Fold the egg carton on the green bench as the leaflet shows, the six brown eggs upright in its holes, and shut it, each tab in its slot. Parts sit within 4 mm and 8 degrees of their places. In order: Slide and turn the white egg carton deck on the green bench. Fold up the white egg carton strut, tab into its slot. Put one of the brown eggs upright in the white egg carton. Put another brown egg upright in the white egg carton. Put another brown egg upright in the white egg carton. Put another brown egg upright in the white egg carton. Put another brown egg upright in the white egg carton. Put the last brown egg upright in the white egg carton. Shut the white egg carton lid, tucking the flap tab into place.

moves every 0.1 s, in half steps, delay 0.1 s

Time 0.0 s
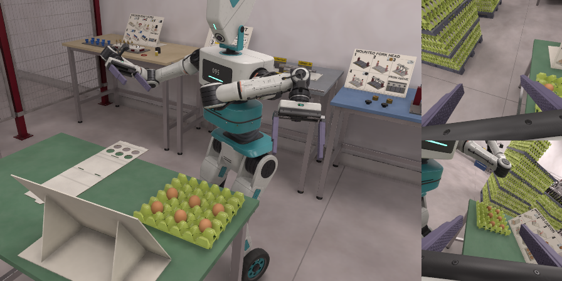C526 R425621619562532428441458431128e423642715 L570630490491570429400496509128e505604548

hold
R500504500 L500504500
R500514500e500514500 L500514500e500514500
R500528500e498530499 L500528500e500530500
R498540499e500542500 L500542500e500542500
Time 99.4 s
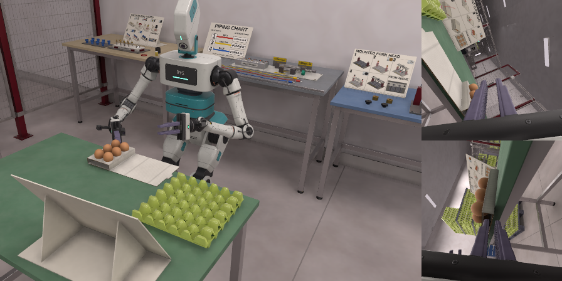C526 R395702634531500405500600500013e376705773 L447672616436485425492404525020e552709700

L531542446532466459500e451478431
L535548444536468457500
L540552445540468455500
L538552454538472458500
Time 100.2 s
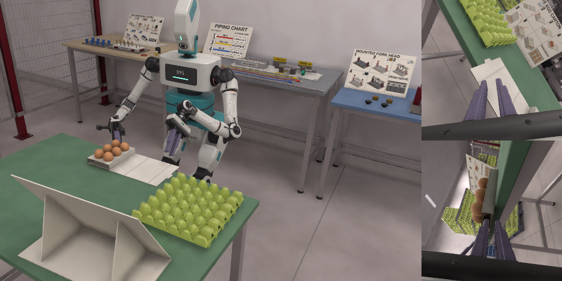C526 R395702634531500405500600500013e376705773 L460690596482550415442425468020e532698674

hold
hold
hold
L501500498
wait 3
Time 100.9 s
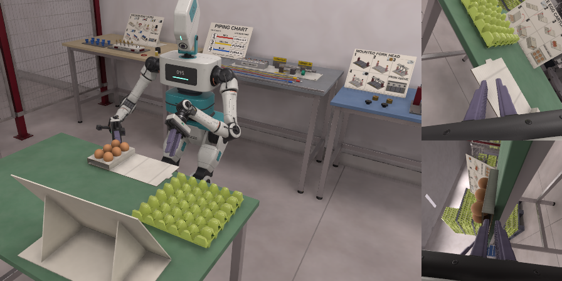C526 R395702634531500405500600500013e376705773 L460690596482550415442425468020e532698674

R502500494 L505508496487486511500
R505500486 L508516496475472521500
R506500482 L510522497469464527500
R504498481502500501500 L512522497467462528500
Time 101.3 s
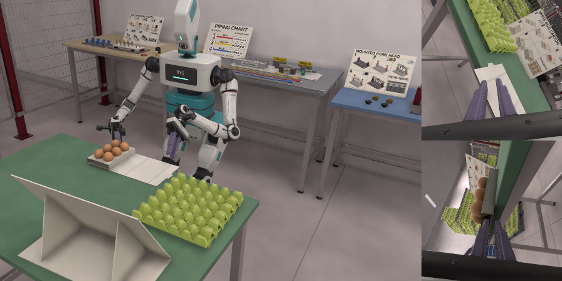C526 R395702632531500405500600500013e376705772 L462693595490538408455416470020e531701678

R504500481 L511524498466460530500
R506500482 L513524499463460530500
R507500483 L514524500465460529500
R504500484 L514520500467462528496
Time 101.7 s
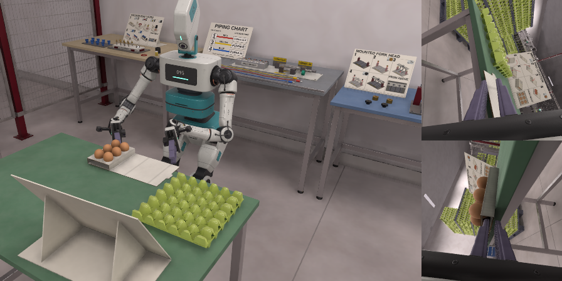C526 R397702628531500405500600500013e376704768 L464699595513513402483403484020e524708688

R505500486 L514514488474470523500
R507500487 L515510472481480516500
R504500488501500498500 L517506466
R503500490501500498487 L512502469499498502484
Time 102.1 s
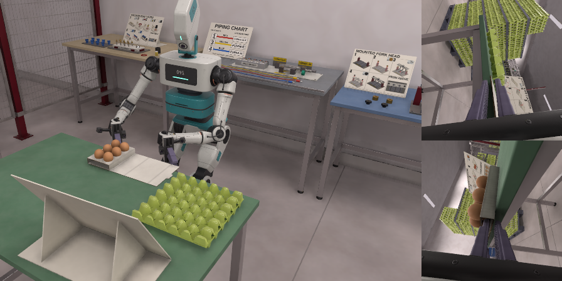C526 R398702625531501405500600500013e377704764 L468702591532499405499400500016e513708690

R502500494 L507500483
hold
hold
hold
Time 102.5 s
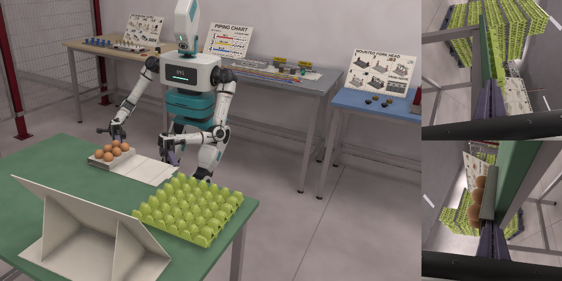C526 R398702624531501405500600501002e377704763 L469702588531500405499400500002e513707688

hold
hold
R498498499
hold
hold
R498498499
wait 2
L500490500490500483500
L498482499481500464500
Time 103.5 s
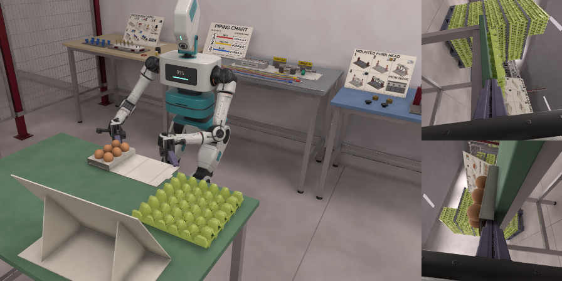C526 R398702623532501405500600501002e377704763 L469701588532498405498400501002e513707688

L498478499477500456500
L497476500478500455500
L498478503478500455500
L495480504477500454500
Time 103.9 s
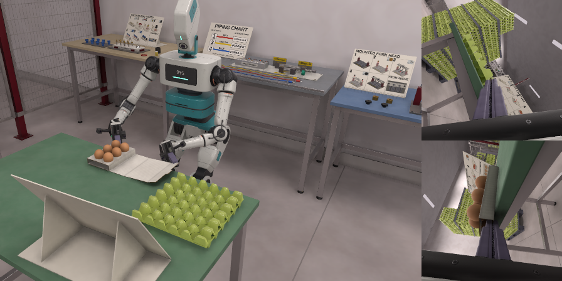C526 R398702623532501405500600501002e377704763 L468696588527473407467407517002e516706685

L493480503477500454500
L492480504478500455500
L492480504477500454500
L491480506476500451500
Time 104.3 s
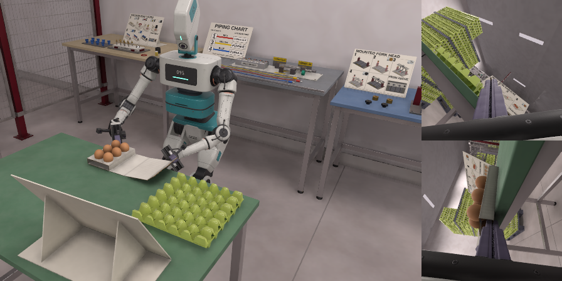C526 R398702623532501405500600501002e377704763 L467692589514451414438428531002e520704682

L488482506476500451500
L488482506476500451500
L487484508476500451500
L485486507475500453500
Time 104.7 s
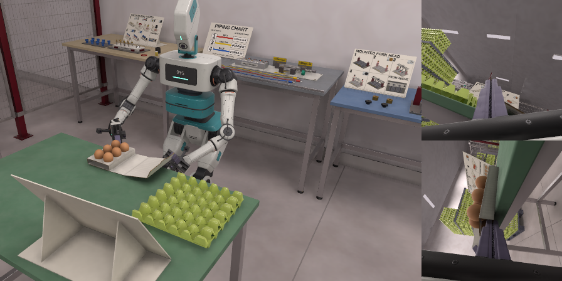C526 R398702623531501405500600501002e377704763 L464688590493435425417462541002e526702678

L485488507475500453500
L485488507476500451500
L486488510476500451500
L483488510476500451500e549464473
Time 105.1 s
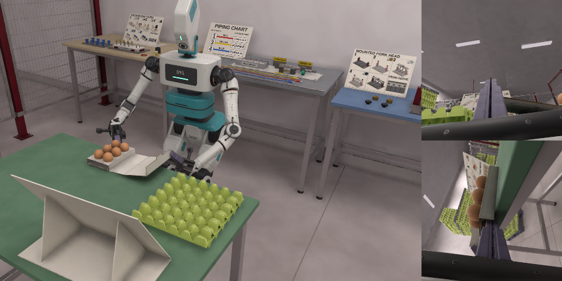C526 R398702623531501405500600501002e377704763 L461685591467429437411502545002e535697674

L480482510475500453500e552458476
L476470513475502453500
L470456515477502454500
L464446519478500455500
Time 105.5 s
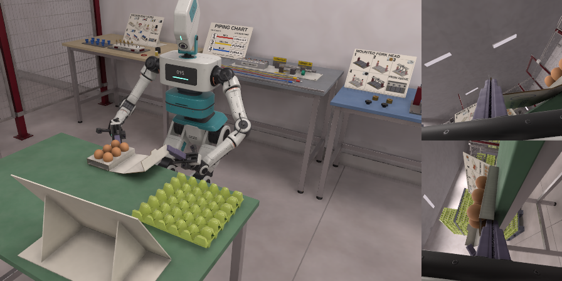C526 R398702623531501405500600501002e377704763 L457679594442436450419541541002e546689669

L459444522477500456500
L456446523477502456500
L453448525477502456500
L450452525476502458500
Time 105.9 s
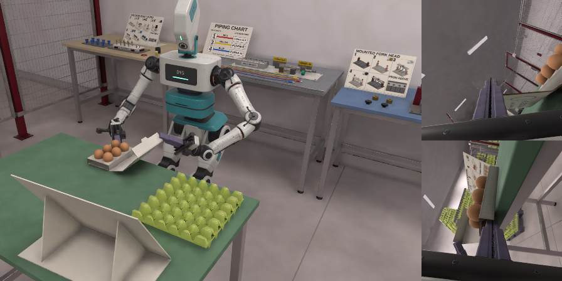C526 R398702623531501405500600501002e377704763 L448668598423452459438572532002e558677666

L446458528476502458500
L442462530477502456500
L441470531475502455500
L441480531474502454500
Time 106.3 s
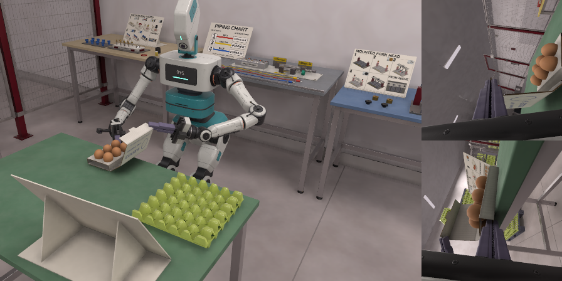C526 R398701623531500405501600501002e377704763 L435659604410474465466592518002e562668663

L439488533475504453500
L438496535475504453500
L439504533475502453500
L441512534475502453500
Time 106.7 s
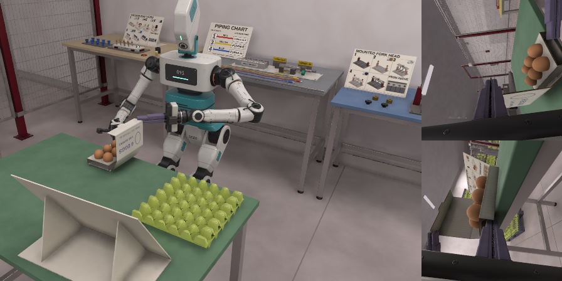C526 R398702623531501405500600501002e377704763 L422656611405501468501600500002e558663659

L445518532476502451500
L447524529478504452500
L451528527478504452500
L453534525476504451500
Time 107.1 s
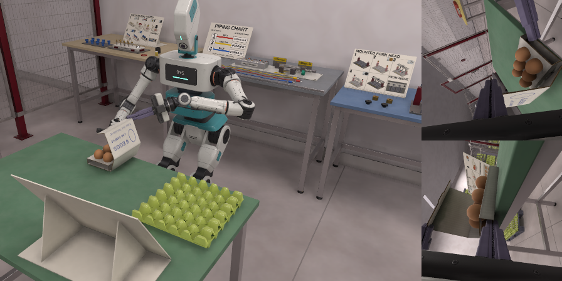C526 R398702623531501405500600501002e377704763 L410660617411528465536592482002e545657653

L455538525477502449500
L459538522477504449500
L464540519477504449500
L468544517477504449500
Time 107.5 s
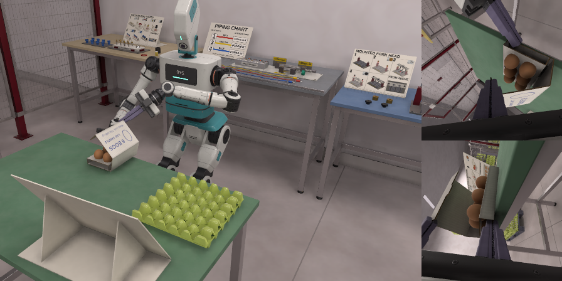C526 R398701623531501405500600501002e377704763 L401667622425552458566568467002e528647649

L474546516479502450500
L478546514478502452500
L480546510478502452500
L484544508479502453500
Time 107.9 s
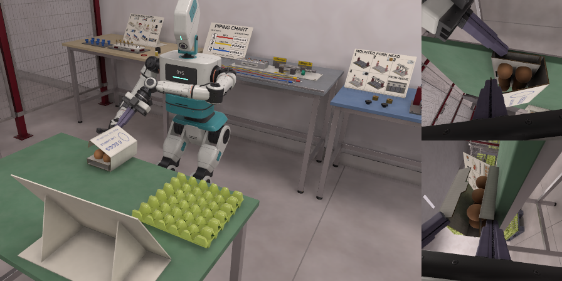C526 R398701623531501405500600501002e377704763 L395678625447566447584533457002e508638651

L491542506481500457500
L495536504484500464500
L499522502492500477500
hold
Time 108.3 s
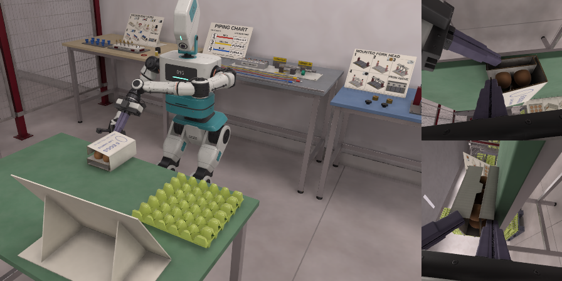C526 R398701623531501405500600501002e377704763 L393686626467571437589501455002e491635658

hold
L500508500
L499516502
L500520500
